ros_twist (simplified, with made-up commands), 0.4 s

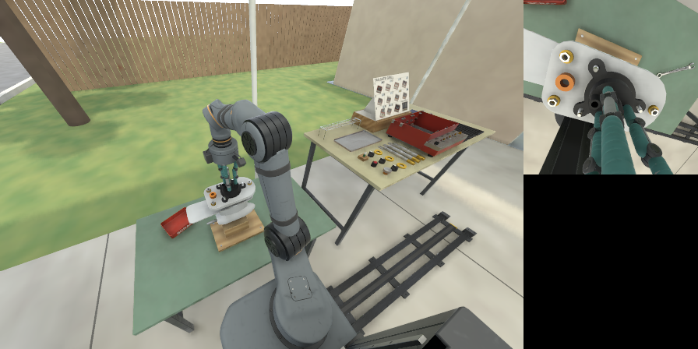R 540 15 343, 1 0 -100, 90 -43 1, 35. Base. Camera 14 131 863, 66 -34 -67, -45 -89 0

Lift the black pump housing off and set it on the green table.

twist: {linear: {x: 0.000, y: 0.001, z: 0.000}, angular: {x: 0.00, y: 0.00, z: 0.00}}
gripper: {position: 0.000}
cmd_vel: {linear: {x: 0.000, y: 0.000}, angular: {z: 0.000}}
